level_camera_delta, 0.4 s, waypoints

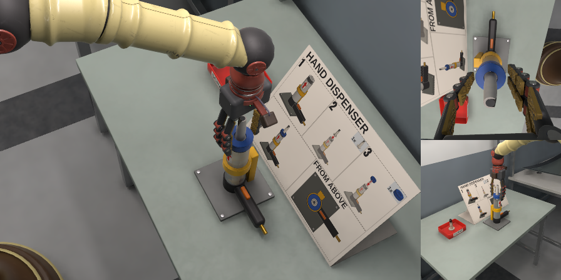R 89 1045 642, 0 100 0, -84 0 -54, 68. Camera 2041, 2 86 52, 100 -2 0

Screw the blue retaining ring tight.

R499500500500449500460
